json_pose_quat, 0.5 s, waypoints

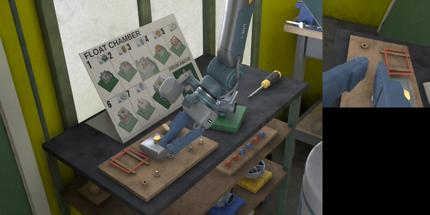R 531 35 87, 40 64 -66, 90 -42 14, 15. Base. Camera 19 759 745, 50 -69 -52, -83 -55 -7
{"arm": {"position": [0.531, 0.035, 0.087], "rotation": [0.167, -0.753, -0.514, -0.376], "gripper": 0.015}, "base": [0.000, 0.000, 0.000]}

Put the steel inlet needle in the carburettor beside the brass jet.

{"arm": {"position": [0.538, 0.082, 0.056], "rotation": [0.199, -0.755, -0.415, -0.467]}}
